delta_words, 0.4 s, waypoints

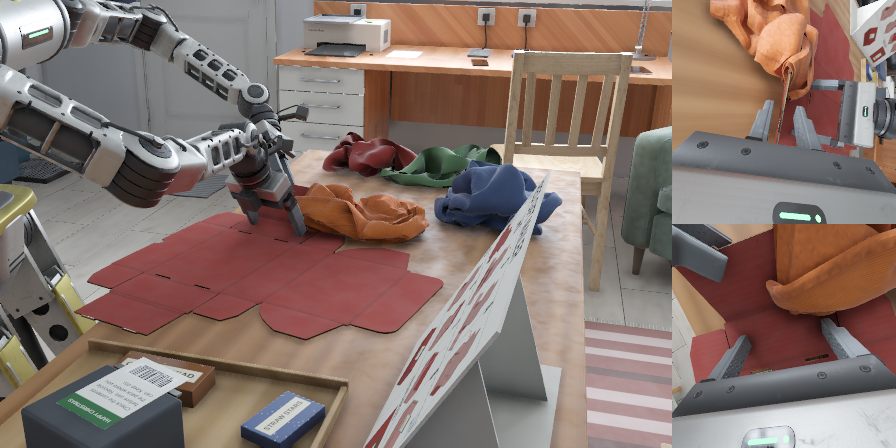R -110 516 1364, 27 87 41, 84 0 -54, 100. L -96 468 1460, 35 64 -68, -41 -55 -73, 30. Base. Camera 534, 0 35 93, 100 -1 0

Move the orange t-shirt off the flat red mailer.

R down 13 tipnear 1 L left 1 down 8 near 9 tipaway 9 cw 8 tipleft 10 close 6
